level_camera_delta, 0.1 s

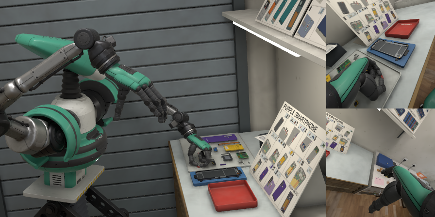R -88 349 1201, 0 100 0, 97 0 -25, 96, tips 15 -12 123, 21 106 124, 4 106 125, -13 107 122, -28 104 102. L 73 800 1934, -15 95 -27, -88 0 48, 1, tips 18 -34 106, 19 -56 108, 6 -43 71, -10 -40 63, -21 -39 57. Base. Camera 1650, -2 27 96, 100 9 0

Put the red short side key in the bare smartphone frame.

R500500500 L500494500500500500500t500497498i501504498m500500497r500500498l501499498
